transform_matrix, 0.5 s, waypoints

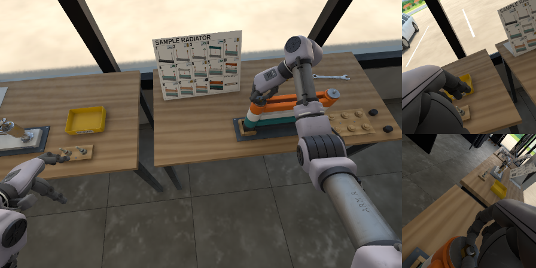R 586 -375 239, 0 -1 -100, 12 99 -1, 4, tips 16 32 108, 22 59 109, 5 44 71, -11 41 63, -27 38 57. L 450 311 336, 0 -20 -98, -100 0 0, 96, tips 15 12 123, 26 -105 124, 5 -106 125, -16 -106 122, -40 -102 103. Base. Head -17 64. Camera 219 -18 874, 42 -13 -90, -30 -96 0
right matrix: -0.993 0.116 0.001 0.586 0.116 0.993 -0.009 -0.375 -0.002 -0.009 -1.000 0.239; gripper: 0.004; thumb: 0.016 0.032 0.108; index: 0.022 0.059 0.109; middle: 0.005 0.044 0.071; ring: -0.011 0.041 0.063; little: -0.027 0.038 0.057
left matrix: 0.001 -1.000 0.002 0.450 -0.980 -0.001 -0.197 0.311 0.197 -0.001 -0.980 0.336; gripper: 0.096; thumb: 0.015 0.012 0.123; index: 0.026 -0.105 0.124; middle: 0.005 -0.106 0.125; ring: -0.016 -0.106 0.122; little: -0.040 -0.102 0.103
base: 0.000 0.000 0.000
head: -0.300 1.120

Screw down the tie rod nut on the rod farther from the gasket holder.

right matrix: -0.568 0.823 0.000 0.586 0.823 0.568 -0.009 -0.378 -0.008 -0.005 -1.000 0.239; gripper: 0.000; thumb: 0.017 0.040 0.105; index: 0.022 0.052 0.106; middle: 0.005 0.044 0.065; ring: -0.011 0.041 0.058; little: -0.027 0.038 0.054
head: -0.298 1.120
